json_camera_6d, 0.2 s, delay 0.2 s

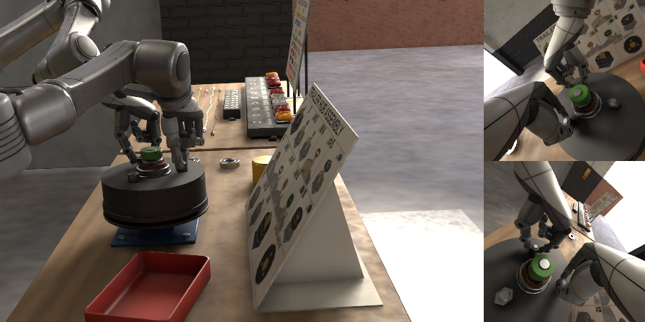R -116 2 1164, 5 96 29, 18 -29 94, 5, tips 16 36 134, 17 68 135, 7 47 74, -11 43 66. L -203 -10 1214, 4 96 29, -98 9 -18, 4, tips 16 -36 133, 18 -66 135, 7 -47 75, -11 -43 66. Base. Camera 487, -4 -95 -30
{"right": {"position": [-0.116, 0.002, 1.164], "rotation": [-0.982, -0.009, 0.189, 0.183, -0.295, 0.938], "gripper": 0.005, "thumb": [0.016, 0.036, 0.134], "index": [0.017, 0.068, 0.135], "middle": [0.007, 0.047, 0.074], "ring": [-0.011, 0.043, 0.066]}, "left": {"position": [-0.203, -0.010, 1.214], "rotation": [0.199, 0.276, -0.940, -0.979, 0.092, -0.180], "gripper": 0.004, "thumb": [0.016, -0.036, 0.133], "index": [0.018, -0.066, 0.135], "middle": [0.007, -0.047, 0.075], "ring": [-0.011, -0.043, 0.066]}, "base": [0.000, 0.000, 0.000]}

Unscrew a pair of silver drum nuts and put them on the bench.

{"right": {"position": [-0.116, 0.002, 1.164], "rotation": [-0.753, 0.227, -0.618, -0.657, -0.199, 0.727], "gripper": 0.000, "thumb": [0.017, 0.049, 0.130], "index": [0.019, 0.056, 0.131], "middle": [0.007, 0.047, 0.071], "ring": [-0.011, 0.045, 0.062]}, "left": {"position": [-0.203, -0.011, 1.213], "rotation": [0.891, 0.095, -0.444, -0.452, 0.286, -0.845], "gripper": 0.000, "thumb": [0.017, -0.049, 0.130], "index": [0.019, -0.055, 0.131], "middle": [0.007, -0.047, 0.072], "ring": [-0.011, -0.044, 0.063]}, "base": [0.000, 0.000, 0.000]}
